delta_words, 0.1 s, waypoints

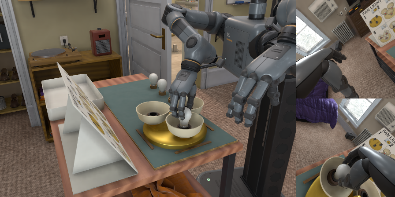R 108 389 746, 1 100 0, -62 0 -78, 39, tips 17 19 123, 26 75 124, 6 74 125, -13 42 57. L 218 241 473, 0 100 0, 88 0 48, 96, tips 17 13 122, 29 -106 123, 6 -107 125, -18 -107 121. Camera 518, -1 41 91, 100 3 0

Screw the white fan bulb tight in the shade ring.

R left 1 cw 27 close 14t501518497i499490499m500491498r500500500 L left 1 tipaway 0
